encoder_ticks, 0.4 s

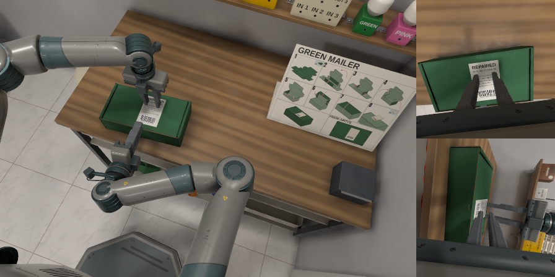R joints 82 3 -102 127 6 -108 13, 565 127 849, 92 25 -30, 30 5 95, 13. L joints 105 26 -105 84 104 -83 66, 678 140 833, 0 0 -100, 18 -98 0, 33. Torso joints 517. Base. Camera 280 -209 1659, 39 13 -91, 41 -91 5
2983,2077,886,3496,2121,815,2198,13,3239,2344,859,3007,3227,1099,2799,33,517,0,0,2048

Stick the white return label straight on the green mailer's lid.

2993,2090,934,3515,2193,831,2181,13,3228,2357,854,3061,3212,1117,2839,33,518,0,0,2048
